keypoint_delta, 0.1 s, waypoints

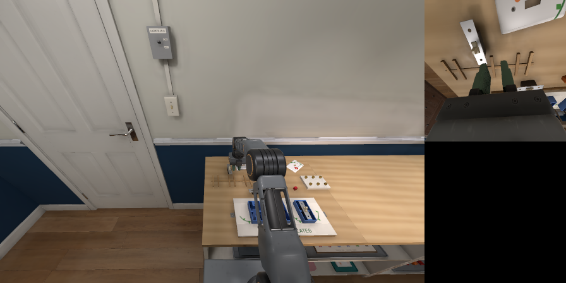R 148 654 603, 0 100 0, 100 0 9, 23. Base. Camera 730, 0 60 80, 100 0 0

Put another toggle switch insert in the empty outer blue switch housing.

R466503527500499501500500502 B500500500
